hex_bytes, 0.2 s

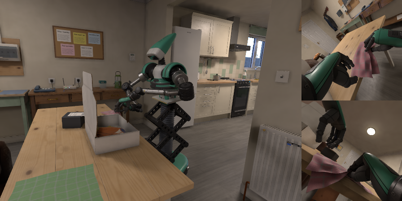R -273 383 1331, -73 47 -49, -38 -88 -27, 0, tips 14 40 125, 20 51 126, 4 50 125, -13 47 122, -28 49 109. L -208 348 1222, -23 97 6, 95 24 -23, 31, tips 15 -24 124, 21 -70 125, 4 -70 126, -13 -70 122, -27 -72 110. Base. Camera 1205, 1 21 98, 100 -3 0

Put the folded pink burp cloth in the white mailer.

800800800800800800FFF80080080080080080080080080080080080080080080074381B6CC800800800AD1800800800800800800800800800800800800800800800800800800
